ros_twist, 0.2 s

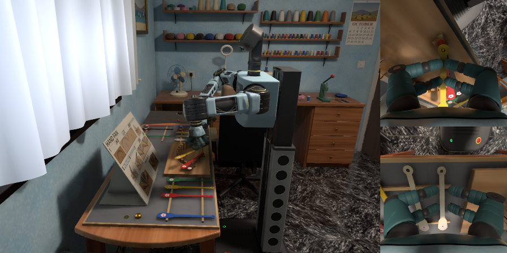R 300 -229 44, -1 7 -100, -1 100 7, 13, tips 19 -15 109, 19 15 109, -19 15 109, -19 -15 109. L 317 59 78, -11 9 -99, -76 63 14, 1, tips 19 8 109, 19 -9 109, -19 -9 109, -19 9 108. Base. Camera 320 1376 662, 3 -95 -32, -100 -3 1

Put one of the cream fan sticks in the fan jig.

right_twist: {linear: {x: 0.000, y: 0.000, z: 0.000}, angular: {x: 0.00, y: 0.00, z: 0.00}}
right_gripper: {position: 0.014}
right_thumb: {thumb_x: 0.000, thumb_y: 0.000, thumb_z: 0.000}
right_index: {index_x: 0.000, index_y: 0.000, index_z: 0.000}
right_middle: {middle_x: 0.000, middle_y: 0.000, middle_z: 0.000}
right_ring: {ring_x: 0.000, ring_y: 0.000, ring_z: 0.000}
left_twist: {linear: {x: -0.002, y: 0.003, z: -0.012}, angular: {x: 0.00, y: 0.00, z: 0.00}}
left_gripper: {position: 0.001}
left_thumb: {thumb_x: 0.000, thumb_y: 0.000, thumb_z: 0.000}
left_index: {index_x: 0.000, index_y: 0.000, index_z: 0.000}
left_middle: {middle_x: 0.000, middle_y: 0.000, middle_z: 0.000}
left_ring: {ring_x: 0.000, ring_y: 0.000, ring_z: 0.000}
cmd_vel: {linear: {x: 0.000, y: 0.000}, angular: {z: 0.00}}
